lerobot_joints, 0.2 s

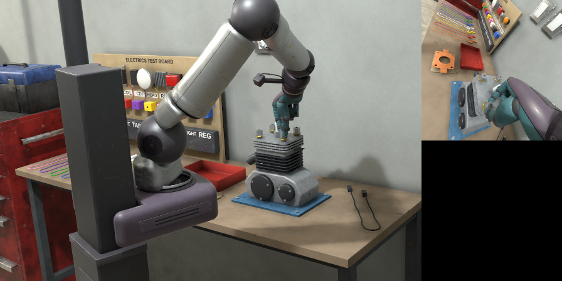R joints 52 42 71 106 -11 40 -56, 493 105 1022, 0 -1 -100, 35 94 -1, 5, tips 15 33 124, 16 59 125, 7 45 62, -10 43 56, -22 42 51. Torso joints 696. Base. Camera -523 -1169 1451, 50 82 -26, 84 -54 -7
{"j1.pos": 52.4, "j2.pos": 41.7, "j3.pos": 71.3, "j4.pos": 105.5, "j5.pos": -11.4, "j6.pos": 39.7, "j7.pos": -55.7, "grip.pos": 5, "thumb_x.pos": 14.9, "thumb_y.pos": 32.6, "thumb_z.pos": 123.5, "index_x.pos": 15.6, "index_y.pos": 59.4, "index_z.pos": 125.2, "middle_x.pos": 6.7, "middle_y.pos": 45.0, "middle_z.pos": 62.4, "ring_x.pos": -9.9, "ring_y.pos": 42.6, "ring_z.pos": 55.8, "little_x.pos": -21.8, "little_y.pos": 42.0, "little_z.pos": 50.9, "t1.pos": 696.0, "forward.pos": 0.0, "left.pos": 0.0, "turn_left.pos": 0.0}

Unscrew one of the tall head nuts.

{"j1.pos": 44.9, "j2.pos": 56.4, "j3.pos": 75.2, "j4.pos": 90.2, "j5.pos": -18.0, "j6.pos": 68.5, "j7.pos": -82.2, "grip.pos": 0, "thumb_x.pos": 16.2, "thumb_y.pos": 47.9, "thumb_z.pos": 118.4, "index_x.pos": 18.7, "index_y.pos": 40.9, "index_z.pos": 118.1, "middle_x.pos": 6.7, "middle_y.pos": 45.0, "middle_z.pos": 62.2, "ring_x.pos": -10.2, "ring_y.pos": 42.5, "ring_z.pos": 55.8, "little_x.pos": -21.5, "little_y.pos": 42.0, "little_z.pos": 50.9, "t1.pos": 695.9, "forward.pos": 0.0, "left.pos": 0.1, "turn_left.pos": 0.0}
